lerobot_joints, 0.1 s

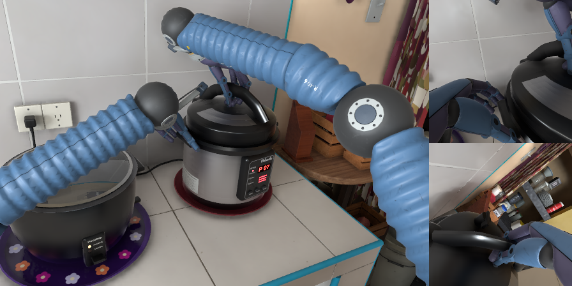R joints 138 -9 -137 41 -71 114 -82, 877 -15 1229, -11 -18 -98, 21 -96 16, 0, tips 9 52 142, 23 50 138, 5 59 141, -8 73 137. L joints 105 42 -70 105 63 -79 101, 814 96 1152, 25 -56 -79, -91 -43 1, 81, tips 13 0 144, 23 -94 142, 7 -96 143, -11 -85 138. Torso joints 234. Camera 39 225 1565, 85 -22 -47, -21 -97 8
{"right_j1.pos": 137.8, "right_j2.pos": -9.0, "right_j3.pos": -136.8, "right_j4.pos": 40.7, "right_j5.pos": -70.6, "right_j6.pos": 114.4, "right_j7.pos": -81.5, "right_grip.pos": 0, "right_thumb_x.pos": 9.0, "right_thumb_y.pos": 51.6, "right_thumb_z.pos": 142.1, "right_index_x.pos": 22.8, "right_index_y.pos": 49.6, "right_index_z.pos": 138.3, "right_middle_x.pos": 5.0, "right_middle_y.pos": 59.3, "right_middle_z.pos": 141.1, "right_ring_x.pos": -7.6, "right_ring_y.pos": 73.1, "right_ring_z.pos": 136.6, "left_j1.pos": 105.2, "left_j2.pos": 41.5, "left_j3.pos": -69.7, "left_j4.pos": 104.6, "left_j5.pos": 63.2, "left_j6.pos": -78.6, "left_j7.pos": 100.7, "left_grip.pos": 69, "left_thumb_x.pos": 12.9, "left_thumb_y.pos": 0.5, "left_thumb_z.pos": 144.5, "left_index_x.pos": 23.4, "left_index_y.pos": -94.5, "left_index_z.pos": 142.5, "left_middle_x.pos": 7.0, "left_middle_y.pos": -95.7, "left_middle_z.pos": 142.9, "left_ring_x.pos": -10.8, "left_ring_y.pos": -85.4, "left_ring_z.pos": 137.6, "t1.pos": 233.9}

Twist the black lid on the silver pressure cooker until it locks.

{"right_j1.pos": 137.9, "right_j2.pos": -9.8, "right_j3.pos": -140.1, "right_j4.pos": 38.6, "right_j5.pos": -65.0, "right_j6.pos": 115.0, "right_j7.pos": -72.4, "right_grip.pos": 0, "right_thumb_x.pos": 22.3, "right_thumb_y.pos": 87.5, "right_thumb_z.pos": 127.0, "right_index_x.pos": 19.9, "right_index_y.pos": 37.9, "right_index_z.pos": 133.3, "right_middle_x.pos": 5.5, "right_middle_y.pos": 47.2, "right_middle_z.pos": 136.3, "right_ring_x.pos": -10.4, "right_ring_y.pos": 62.4, "right_ring_z.pos": 134.1, "left_j1.pos": 105.3, "left_j2.pos": 41.6, "left_j3.pos": -69.8, "left_j4.pos": 105.0, "left_j5.pos": 62.5, "left_j6.pos": -78.6, "left_j7.pos": 101.1, "left_grip.pos": 56, "left_thumb_x.pos": 14.3, "left_thumb_y.pos": -39.9, "left_thumb_z.pos": 146.0, "left_index_x.pos": 21.9, "left_index_y.pos": -63.5, "left_index_z.pos": 138.4, "left_middle_x.pos": 6.0, "left_middle_y.pos": -75.8, "left_middle_z.pos": 139.1, "left_ring_x.pos": -10.8, "left_ring_y.pos": -85.6, "left_ring_z.pos": 137.6, "t1.pos": 232.5}
